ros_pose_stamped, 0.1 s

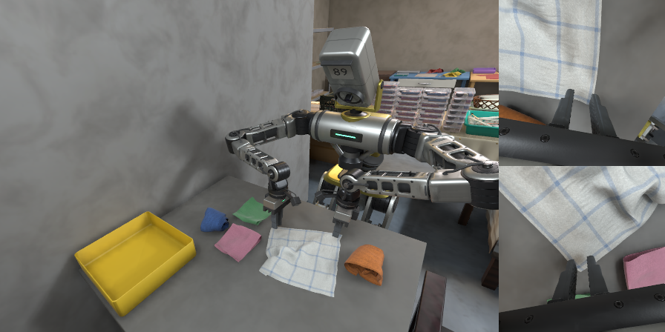R 396 -108 33, 11 0 -99, 99 6 11, 17. L 304 79 37, 4 -15 -99, -96 -29 1, 25. Base. Camera 943 330 637, -63 -63 -45, -68 73 -8
right_pose: {position: {x: 0.3961, y: -0.1078, z: 0.0334}, orientation: {x: 0.684, y: 0.728, z: 0.039, w: 0.038}}
right_gripper: {position: 0.0174}
left_pose: {position: {x: 0.3043, y: 0.0793, z: 0.0368}, orientation: {x: 0.802, y: -0.593, z: 0.059, w: 0.047}}
left_gripper: {position: 0.0251}
base: {forward: 0.0000, left: 0.0000, turn_left: 0.000}

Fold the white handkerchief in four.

right_pose: {position: {x: 0.3909, y: -0.1077, z: 0.0465}, orientation: {x: 0.711, y: 0.701, z: 0.033, w: 0.035}}
right_gripper: {position: 0.0416}
left_pose: {position: {x: 0.3186, y: 0.0861, z: 0.0511}, orientation: {x: 0.776, y: -0.627, z: 0.053, w: 0.045}}
left_gripper: {position: 0.0504}
base: {forward: 0.0000, left: 0.0001, turn_left: 0.000}
